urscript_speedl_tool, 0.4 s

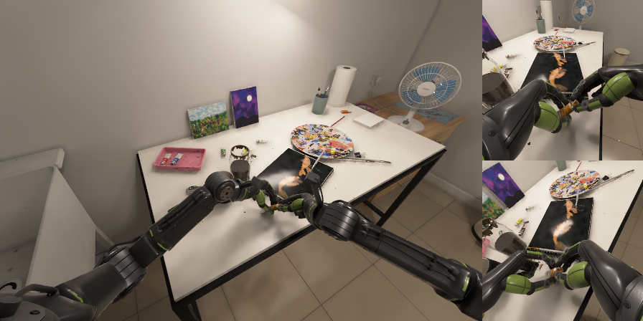R 132 526 384, -69 66 31, 61 29 74, 6, tips 15 37 125, 24 59 125, 6 57 126, -9 41 59, -21 41 54. L 103 545 400, 55 80 -24, -40 0 -92, 18, tips 16 -30 124, 24 -62 126, 6 -63 126, -10 -41 59, -22 -40 53. Camera 589, 0 65 76, 100 0 0

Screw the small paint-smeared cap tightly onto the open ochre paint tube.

speedl(in_tool([0.003, 0.001, 0.002, 0.01, 0.00, 2.01]), a=5) # right
rq_move(255) # right
set_thumb([0.000, 0.000, 0.000]) # right
set_index([0.000, 0.000, 0.000]) # right
set_middle([0.000, 0.000, 0.000]) # right
set_ring([0.000, 0.000, 0.000]) # right
set_little([0.000, 0.000, 0.000]) # right
speedl(in_tool([-0.001, 0.000, 0.000, 0.00, 0.00, 0.00]), a=5) # left
rq_move(247) # left
set_thumb([0.000, 0.000, 0.000]) # left
set_index([0.000, 0.000, 0.000]) # left
set_middle([0.000, 0.000, 0.000]) # left
set_ring([0.000, 0.000, 0.000]) # left
set_little([0.000, 0.000, 0.000]) # left
